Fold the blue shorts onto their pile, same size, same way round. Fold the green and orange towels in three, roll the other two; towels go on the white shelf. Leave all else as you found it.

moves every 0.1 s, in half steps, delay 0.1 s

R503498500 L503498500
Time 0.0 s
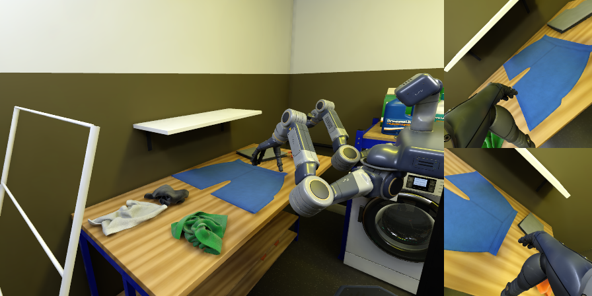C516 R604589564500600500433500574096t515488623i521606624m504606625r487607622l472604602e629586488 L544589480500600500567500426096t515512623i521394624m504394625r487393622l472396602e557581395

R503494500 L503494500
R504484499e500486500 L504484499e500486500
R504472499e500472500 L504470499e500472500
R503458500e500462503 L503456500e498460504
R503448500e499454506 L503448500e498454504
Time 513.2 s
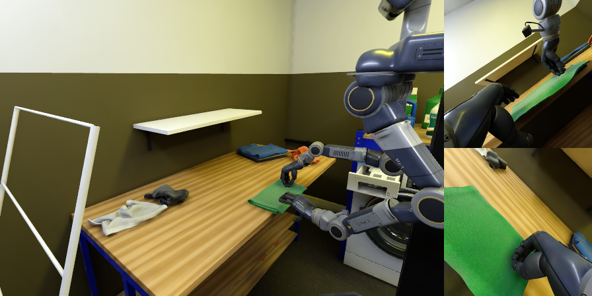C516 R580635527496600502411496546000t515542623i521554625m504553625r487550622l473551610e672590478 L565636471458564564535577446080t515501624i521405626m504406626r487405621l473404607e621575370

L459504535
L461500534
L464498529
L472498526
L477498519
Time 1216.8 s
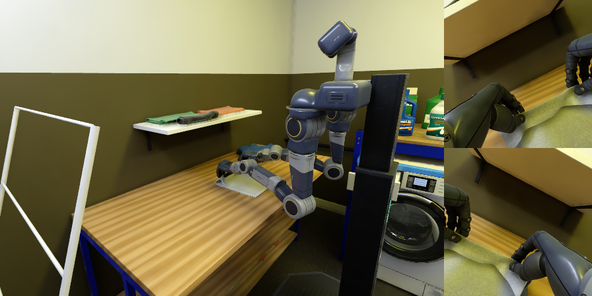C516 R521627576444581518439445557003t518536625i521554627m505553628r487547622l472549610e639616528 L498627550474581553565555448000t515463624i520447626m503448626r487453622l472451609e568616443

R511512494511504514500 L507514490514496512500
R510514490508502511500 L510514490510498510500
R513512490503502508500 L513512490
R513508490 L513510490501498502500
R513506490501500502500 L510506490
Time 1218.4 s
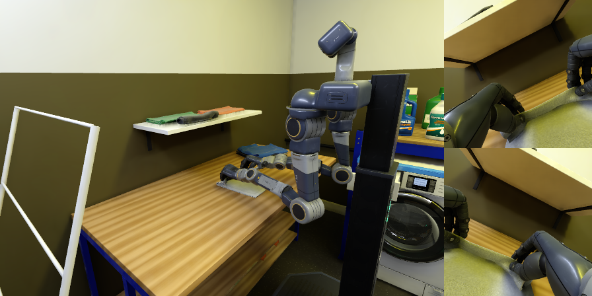C516 R524629574438574524446436555003t517536625i521554627m504553628r487547622l472549610e642615517 L501629547467574559561564454000t515463624i520447626m503448626r487452622l472451609e571615437

R493492508501502502500 L492492506
R493494508 L490494507
R492494509501500502500 L490494507503498500500
R490494510 L489494508
R490496510501500502500 L489496508501500502500
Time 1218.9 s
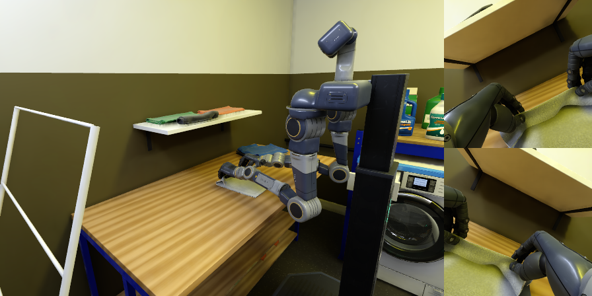C516 R521627576437574525446436555003t517536625i521554627m504553628r487547622l472549610e640616522 L498627550467573559561565455000t515463624i520447626m503448626r487452622l472451609e569616440

R490496510 L490498507
R493498508 L492496506
R496498505 L492498503
L497500500
hold
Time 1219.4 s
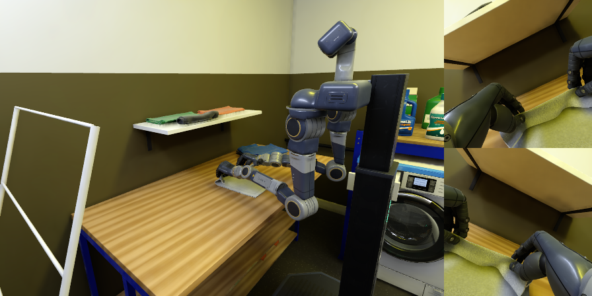C516 R519627578437573525447435554003t517536625i521554627m504553628r487547622l472549610e639616526 L495627552466573559561565455000t515463624i520447626m503448626r487452622l472451609e568616442

hold
hold
R498500504 L498500501
R495500506 L494502505
R493502508 L492502506
R493504508e497498520 L492504506
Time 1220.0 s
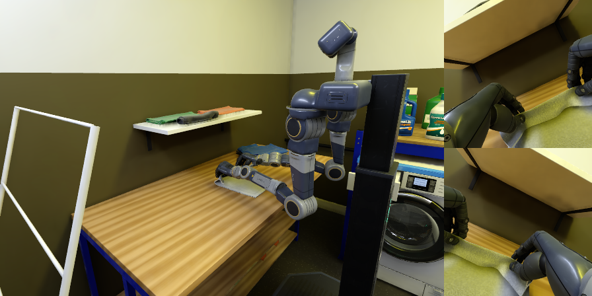C516 R517628580437573525447435554003t517536625i521554627m504553628r487547622l472549610e638616529 L494628553466573559561565455000t515463624i520447626m503448626r487452622l472451609e568616444

R495506504e497498517 L494506505
R500508503e499500508 L498506501
R503508498 L502508496
R508510494 L507510492
R511508492 L508508491
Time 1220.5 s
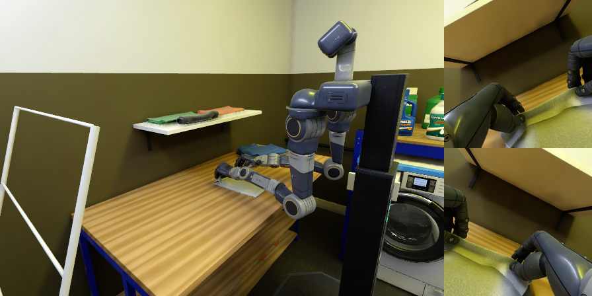C516 R517630580437573525447435554003t517536625i521554627m504553628r487547622l472549610e638616529 L494630553466573559561565455000t515463624i520447626m503448626r487452622l472451609e568616444

R511502492 L510504490
R511500492 L512502489
R513500490 L512500489
R513498490 L513498490
R513498490 L513500490
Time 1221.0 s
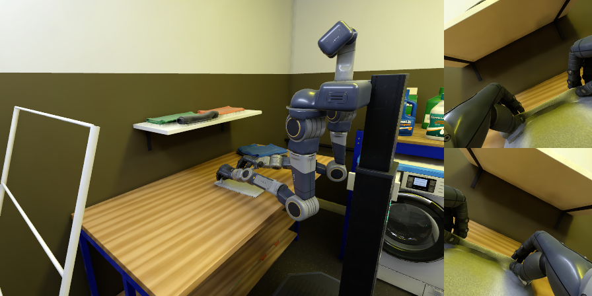C516 R520631577437573525447435554003t517536625i521554627m504554628r487547622l472549610e640616524 L497631551466573559561565455000t515463624i520447626m503448626r487452622l472451609e569616441

R513500490 L512500489
R513500490501500502500 L512500489
R513498490 L512500489
R514500489 L512500489
R513500490 L512500489
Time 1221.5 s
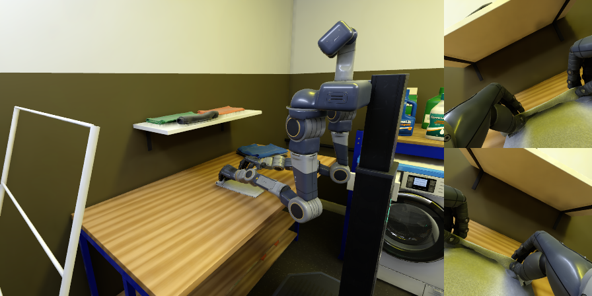C516 R523631575436573526447435554003t517536625i521554627m504554628r487547622l472549610e641615517 L500631548466573559561565455000t515463624i520447626m503448626r487452622l472451609e571615437

R511498492 L510500490
R510498493 L507500492
R506500495 L505500494
hold
hold
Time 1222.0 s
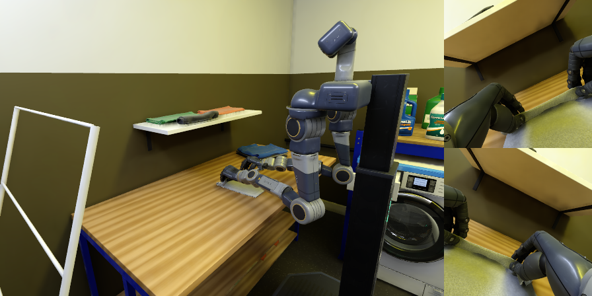C516 R525631573436573526447435554003t517536625i521554627m504554628r487547622l472549610e642615514 L501631547466573559561565455000t515463624i520447626m503448626r487452622l472451609e572615435

hold
R505500496 L503500498
R506500495 L506500495
R508500494 L507500492
R508500494 L507500492
R508500494 L508502494
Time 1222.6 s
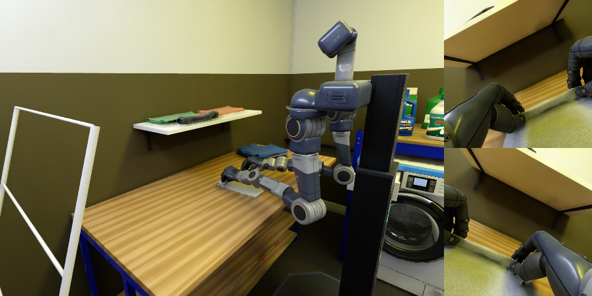C516 R526632572436573526447435554003t517536625i521554627m504554628r487547622l472549610e643615512 L503632546466573559561565455000t515463624i520447626m503448626r487452622l472451609e572615434

R511500494 L508502494
R508500494 L507500492
R506500495 L505500494
hold
hold
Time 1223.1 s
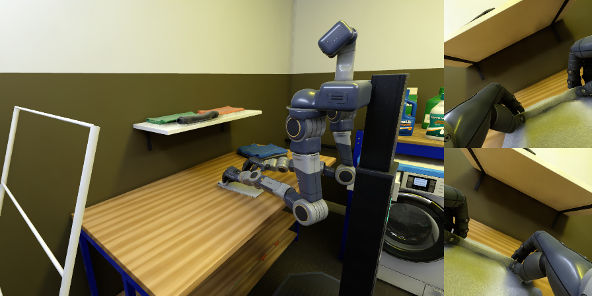C516 R527632571436573526447435554003t517536625i521554627m504554628r487547622l472549610e644614510 L504632545466573559561565455000t515463624i520447626m503448626r487452622l472451609e573615433

L502500499
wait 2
R505498496499500498500t501530486l500501500 L505498496i499517493m502509495
R506496495496500495500t500521491i499487495m500494495r500506500l499506501 L506496495496500498500t503480492i500509496m501503497r500495500l499494501
R508492491495500494500t498502497i500504499m500508497r500513500l498515501 L508492491494500495500t500499498i499491500m500490499r500486501l498485501
R512490489494498492500t498488500i499516500m500515499r499519500l499521500 L513490490492502493500t499513500i497483500m499481500r500478500l500480500
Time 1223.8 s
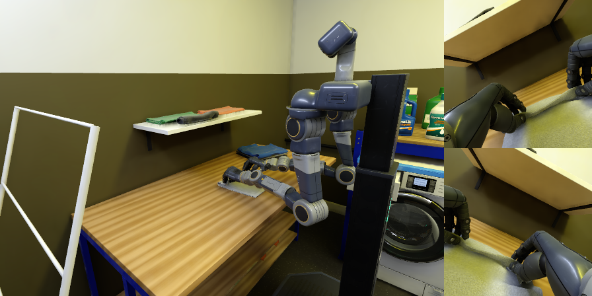C516 R528631570438575524445438556005t518536624i522555627m503557626r487553622l471556610e645614511 L505631544468575557562563453003t516462624i523445626m504444626r487446622l471445610e573615432

R516490488493498488500t497485500i499515498m501515498r500520500l501515499 L516490488491504492500t499517500i499481499m500485499
R515488486492496486500t498485500i499514498m500511499r501512500 L518488487489504488500t499515501i499488499m500490500
R512488486489494486500t499494500i500505499m500504500l501505499 L514488489486504488500t500506500i499496499r500496499l501494499
R508488491489494486500t500499500 L511488494486504488500t500501500m500499500
R503486498488496484500t500502500 L504486499485506486500i500501500
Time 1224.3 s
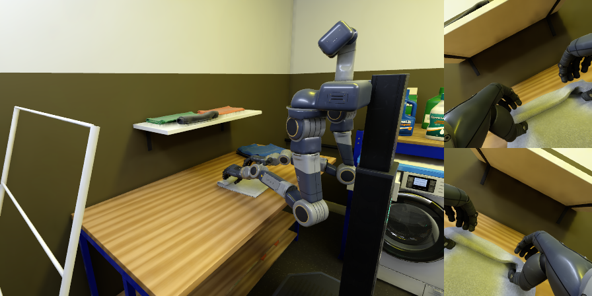C516 R532629567448584515436450558036t515521624i521572625m504572625r488572622l472573609e646615513 L509629541478584549567550445035t515478624i521428625m504428625r487429621l472427609e572615432

R498486501487496482500 L500486503484506485500
R497486502487496482500 L497484502484504485500
R497484502487494480500 L497484502484504485500
R495484504487494480500 L497484502483506483500
R495486504487496482500 L496486505483506483500
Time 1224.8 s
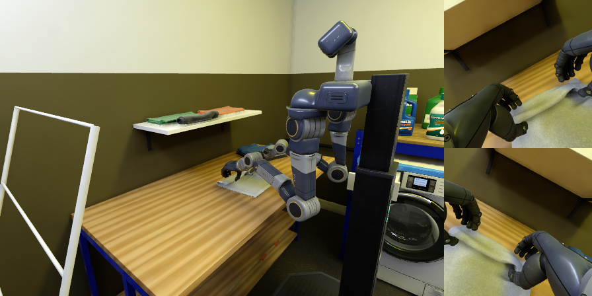C516 R531626567464593501426470560034t515523624i521572625m504572626r488572622l472574609e637616526 L509626541494593536569530435035t515478624i521429625m504428625r487428621l472426609e568616444

R495490504486496481500 L495490506484504485500
R495492504487494482500 L495494504484504485500
R494494505490496487500 L495494504489504488500
R495498506494498489500 L494496505492502493500
R493498508497498492500 L492498506494502495500e494494532
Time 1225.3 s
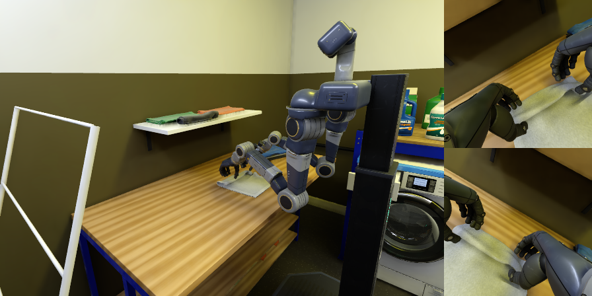C516 R530624568478597490420488559034t515523624i521572625m504572626r488572622l472574609e629614537 L507624542506597524569513429035t515478624i521429625m504428625r487428621l472426609e564615456

R490498510496498495500 L492500509495502496500
R487500510496498495500 L488500511496502495500
R484500512496500495500 L484500512496500495500
R484500515496500495500 L482500516495500496500
R482500516498498497500 L482502516495502496500
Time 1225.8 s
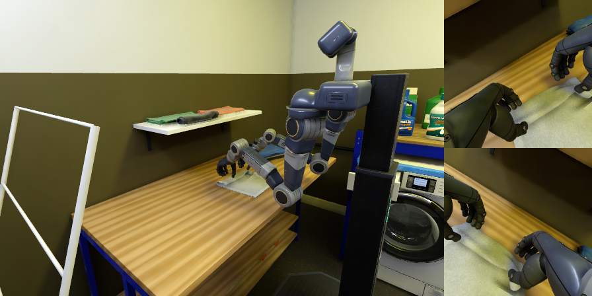C516 R526625572483598487419494559034t515523624i521572625m504572626r488572622l472574609e623612544 L503625546511598519569506428035t515478624i521429625m504428625r487428621l472426609e561613465

R482502516498498497500 L482500516498502497500
R484502515498500497500 L484500515498500497500
R486500511498500497500 L486500511496500498500
R490500507 L490502507
hold
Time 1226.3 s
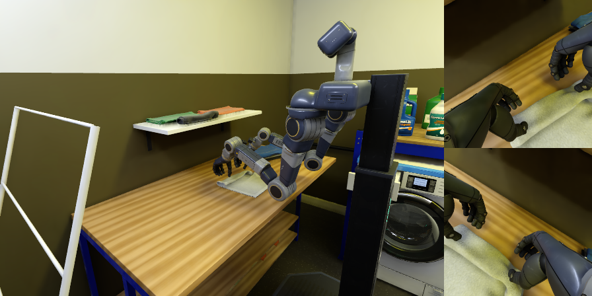C516 R522625575486598484419498558034t515523624i521572625m504572626r488572622l472574609e619609549 L499625549514598515568502427035t515478624i521429625m504428625r487428621l472426609e557610471

R500498500500500500500 L500498500
hold
hold
R500502497t500502501i500497501m500497500r500497500l500497500 L500502500499500498500t500497500i500502500m500503500r500503500l500503500
R500506497499500498500t501505499i500498500m500498499 L497506502t501494499m500502500
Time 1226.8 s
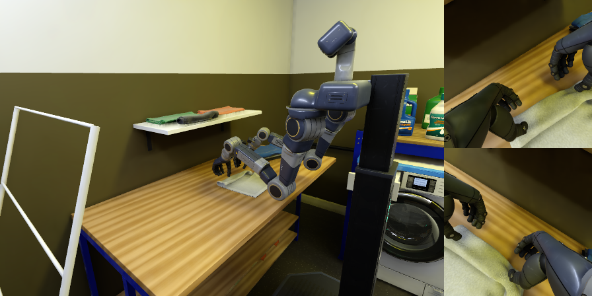C516 R521625575486598484419498558033t515523624i521571625m504571626r488571622l472573609e619609549 L499625550514598515568502427033t515477624i521429625m504429625r487429621l472427609e557610471

R501512494498498497500t500502500i500498500m500498500 L492510503498502497500t500498500m500502500
R501514494498498497500i500499500m500499500 L492514503498502497500t500493499i500503500m500502500
R502516496498500497500 L494518502498500497500t501484496i500508499m500505499
R500518497498500497500 L496518501496500498500t500498500i500501500m500501500
R500518497498498497500 L498518501496502498500t500507502i500497501m500498501
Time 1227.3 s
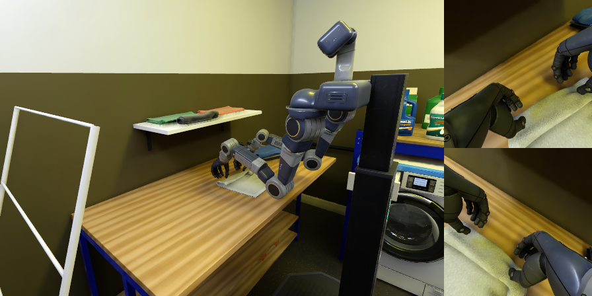C516 R521630575490598481418502557029t515525624i521569626m504569625r488569622l472571609e618609549 L497630551517598512568497427015t516465622i521436624m504434625r487431621l472429609e555609473

R502518499498498497500 L500518500498502497500m500497501
R500518500498500497500 L500518500498500497500m500499500
R500518500498500497500 L500516500498500497500
R502512499 L502514499
R502510499 L500510497497500500500
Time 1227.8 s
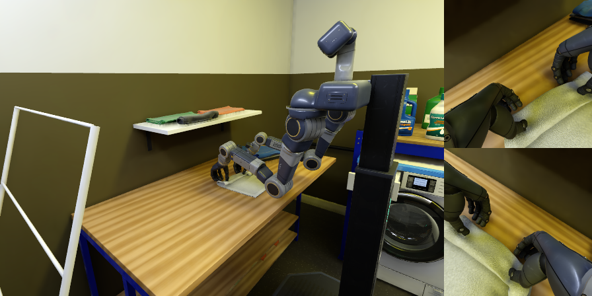C516 R521634575492598479418506556029t515525624i521569626m504569625r488569622l472571609e618609549 L497635551520598510567494426028t515474625i521431626m504432625r487431621l472429609e555609473

hold
L502502499t499501500
R500504497500500497500
hold
R500502497500500500500
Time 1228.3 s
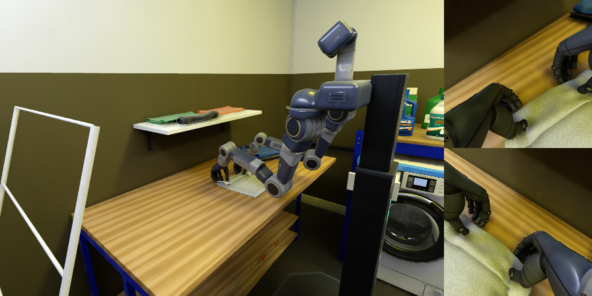C516 R521635575494598479418507556029t515525624i521569626m504569625r488569622l472571609e618609549 L497635551520598509567493426028t516474624i521431626m504432625r487431621l472429609e554608474

Rt500503500i500495500m500496500r500495500l500496500 Lt499496500i500505500m500504500r500503500l500504500
Rt500504500i500494500m500495500r500494500l500495500 Lt499495500i500506500m500505500r500504500l500505500
Rt500504500i500494500m500495500r500494499l500495500 Lt500495500i500506500m500505500r500504500l500505500
R502504499t500505500i500494500m500495500r500494499l500495500 Lt500494500i500506500m500505500r500504500l500505500
Rt500505500i500494500m500495500r500495500l500495500 Li500506500m500505500r500504500l500505500
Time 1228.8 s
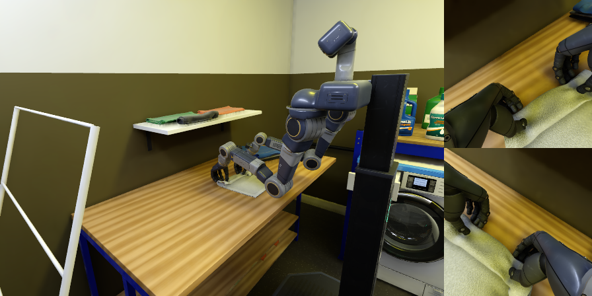C516 R521635575493598479418506556020t515527625i521562626m504563625r488561621l472565609e618609549 L497635551520598509567493426018t515471625i521438626m504437626r487436621l472435609e554608474

Rt500506500i500493500m500495500r500496500l500495500 Lt500494500i500507500m500506500r500504500l500505500
Rt500506500i500493500m500495500r500495500l501495500 Lt499493499i500507499m500506499r500504500l500505500
Rt500507500i500493500m500495500r500495500l501495500 Lt499492499i500508499m500506499r500504500l500505500
Rt500502499i500492499m500495500r500495500l500495500 Lt499492499i500507499m500506499r500504500l500505500
Ri500492498m500494500r500495500l500495500 Lt500494499i500506499m500505500r500504500l500505500
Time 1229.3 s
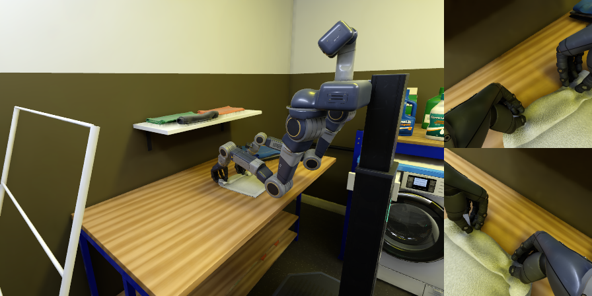C516 R522635575493598479418506556009t516530625i521552626m504555626r488554622l473556609e618609549 L497635551520598509567493426003t515464625i521448626m504445625r487442621l472443609e554609473

Rm500494500r500495500l500495500 Lt500493500i500505499m500505500r500504500l500505500
Rm500494500r500495500l500495500 Lt500497500m500506500r500505500l501505500
Rt500509499i499497499m500498499l500496500 Lt500498499m501507499r500505500l501505500
Rt501520494i499491496m500496497 Lt500484495i499506498m501505497r500507500
Rt502530489i498486493m501494495 L502502499t502473490i498510495m501507495
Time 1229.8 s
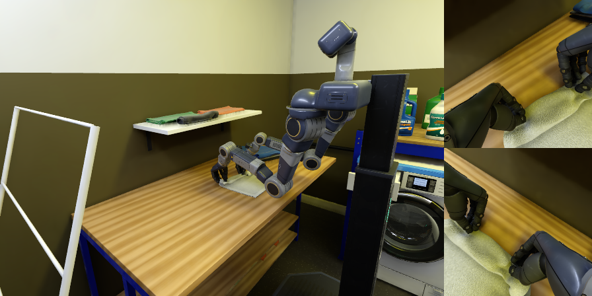C516 R521635575493598479418506556000t516533624i521546624m504549625r488547622l472550609e618609549 L497635551520598509567493426000t516464626i521454624m504449627r487450622l473451609e554609474

Rt502529488i498486493m501493496 Lt503465484i498514493m501509494
Rt502524490
Rt504521491 Lt504468485
hold
Rm500495498
hold
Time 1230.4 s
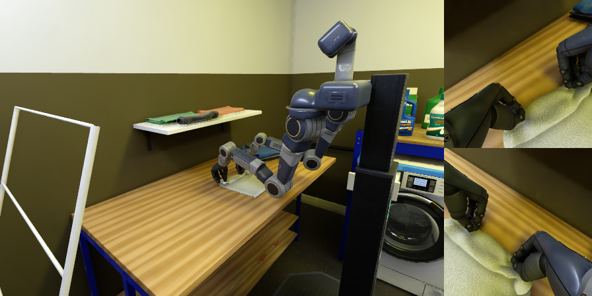C516 R521635575493598479418506556000t514542622i521548625m504546623r488547622l472549609e618609549 L497635551520598509567493426000t515460625i520453625m504447626r487453621l473452609e554609473

Rt504520491
hold
Rt504521491
hold
Rt504521490
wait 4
R501498502502500503500 L502498499504500502500
R501494504506502508500 L503494498508498507500
R500488507510504513500 L505488496511496512500
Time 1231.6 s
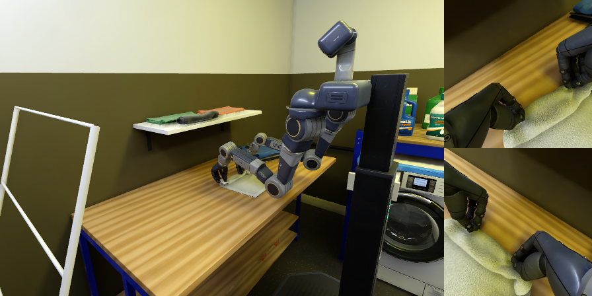C516 R521635575491598480418504557000t514543622i521548625m504545624r488547622l472549609e619609548 L497635551519598510567495426000t515460625i521453625m504447626r487453621l473452609e556609472

R502484506512504516500 L506484495515496514500
R504482502512504516500 L508482494516496515500
R506482498512504516500 L510480493515496514500
R510482493509504516500 L510480490514496512500
R512482489508504514500 L513482488513496510500
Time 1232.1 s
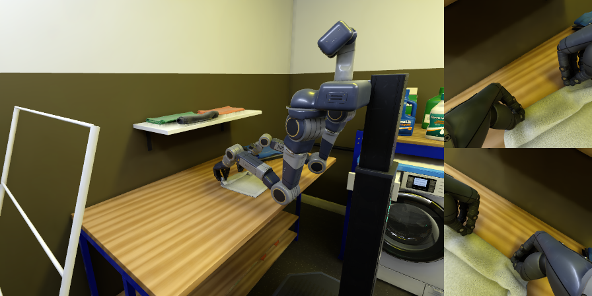C516 R521631577477597491421486559000t514543622i521548625m504545624r488547622l472549609e625613542 L498631550506597524570513429000t515460625i521453625m504446627r487453621l473452609e561613463

R515482486508504511500 L515482486510496510500
R516482485508502511500i498485493m501497498r500502500l500501500 L515482486510498510500
R516484485510502513500i498487494m501498498r500504500l500504500 L516484485513498510500
R516488485511504514500t504517492i498489494m501499498 L518488484514496512500
R518490484511504514500t502508496i499494497m500501499 L516490485511496512500
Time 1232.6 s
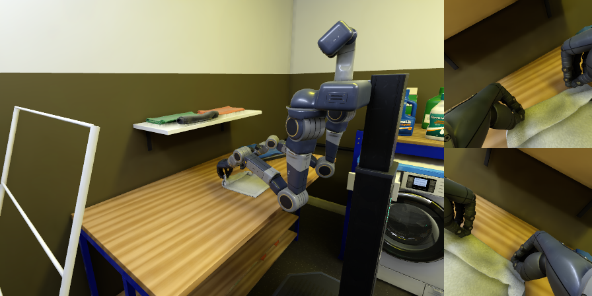C516 R525626573465594500425472560000t514544622i522549625m504546624r488550622l472552609e632615532 L502626547495594535569528434000t515459625i521452625m504446627r487453621l473452609e566615452

R516492485510504513500t501499500i500498499m499503501 L515492486510496510500
R513494488507502510500t501495501i502499500m499503502 L514494489509498508500
R510496490505502506500t500495501 L511496492508500507500
L506498495
R502498499501500502500t501503499i500497499m500499499
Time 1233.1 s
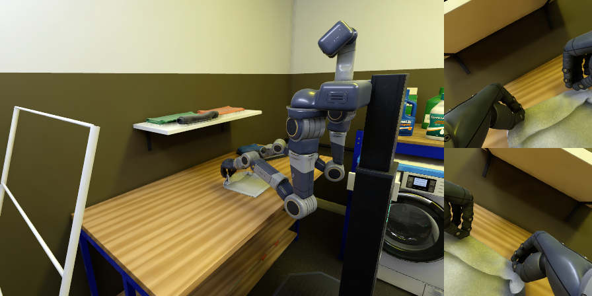C516 R528624571456590508430461560000t514539622i521550626m503550625r488551622l472553609e638616525 L505624544487590543568539438000t515459625i521452625m504446627r487453621l473452609e569616444

Rt502515494i499491496m501496497
R502500499t504524489i498486493m501493496
Rt503517493i499490496m501495498
Rt502506498i499495498m500498500
Rt501497501i499499500m500501500
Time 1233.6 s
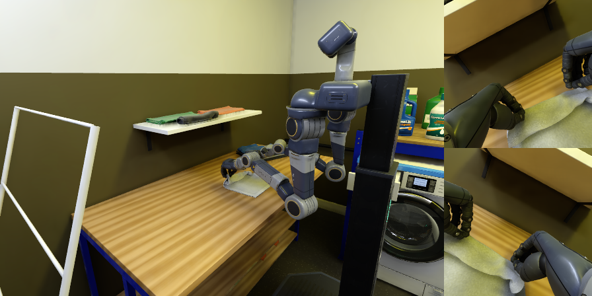C516 R528624571456589508430460559000t514544621i523549625m504549625r488551622l472553609e638616525 L505624544487590543568539438000t515459625i521452625m504446627r487453621l473452609e569616444

R500500500499500498500t500495501i499501500m500502500r500501500l500501500
R498500501498498497500t500490501i501508501m500509501r499508501l499508501
R494502502495498494500t500483502i501519502m500517502r500517501l499513501
R492502506493498490500t500483502i500519502m500518501r500514500l500513500
R489502506490496487500i499514499r501509499
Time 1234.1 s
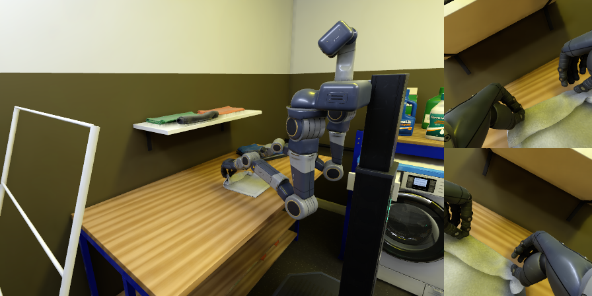C516 R527625571460592504428466560024t514526624i523566627m503565626r487565622l471565610e635616529 L505624544487590543568539438000t515459625i521452625m504446627r487453621l473452609e569616444

R489504506489496486500t501495500m500506499r500506499l501508499
R489504506489496486500t501499500i499502499
R489504508489496486500
R489504508491496484500
R489504508492496486500m501500500
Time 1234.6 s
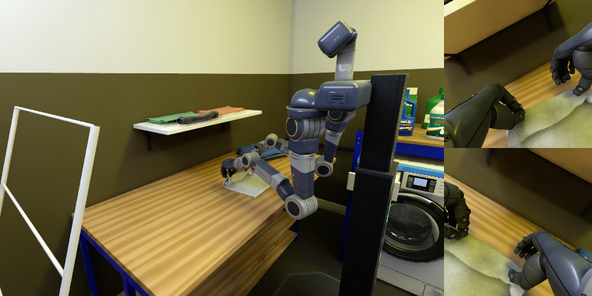C516 R524627573474596493421483560034t515522624i521572626m503571625r487571621l472573609e626613539 L505624544487590543568539438000t515459625i521452625m504446627r487453621l473452609e569616444

R489504506490498487500t500501500i500499499
R489504506490498487500
R491504504492496489500
R494502505494498492500
R497500502496498495500
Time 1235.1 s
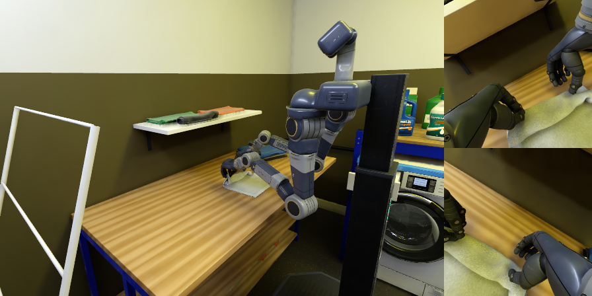C516 R521628575485598485419497558033t515523624i521570625m504571625r487571621l472573609e620610547 L505624544487590543568539438000t515459625i521452625m504446627r487453621l473452609e569616444

hold
hold
hold
R500504500499500498500
R500508500
R502510499498500497500
